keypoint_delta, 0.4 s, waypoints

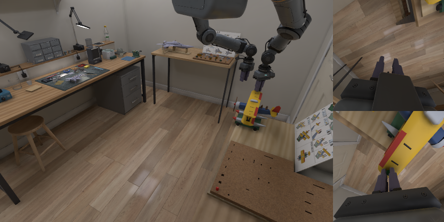R 598 534 1087, 0 100 0, -96 0 -27, 10. L 571 544 1273, 0 100 0, -89 0 -45, 26. Base. Camera 1534, 1 55 84, 100 -1 0

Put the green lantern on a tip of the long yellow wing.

R500504500490500498509500503 B500500500
